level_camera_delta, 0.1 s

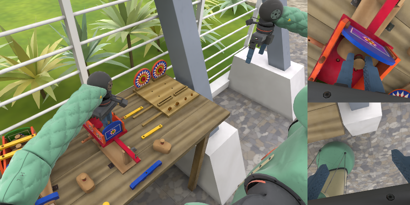R 473 531 910, 0 100 0, 73 0 68, 110. L -194 687 630, -1 100 0, -45 0 -89, 18. Base. Camera 833, 0 67 74, 100 0 0

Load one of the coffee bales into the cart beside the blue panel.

R500500500 L500501500500500500512 B500500500
